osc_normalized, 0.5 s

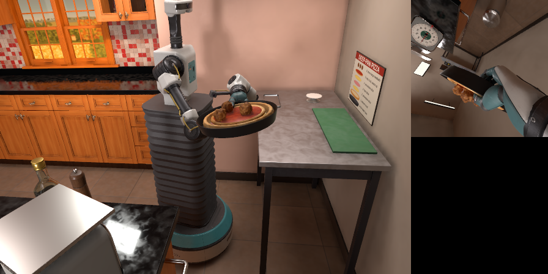R 464 -549 377, 15 -90 41, 26 -37 -89, 29, tips 16 35 121, 22 79 125, 4 80 125, -12 79 121, -27 74 109. Base. Camera 717 -1403 740, -34 82 -46, 93 36 -5

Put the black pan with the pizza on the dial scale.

[-0.004, -0.005, -0.001, 0.000, 0.000, 0.000, 0.70, 0.000, 0.000, 0.000, 0.000, 0.000, 0.000, 0.000, 0.000, 0.000, 0.000, 0.000, 0.000, 0.000, 0.000, 0.000, 0.037, -0.038, -0.035]
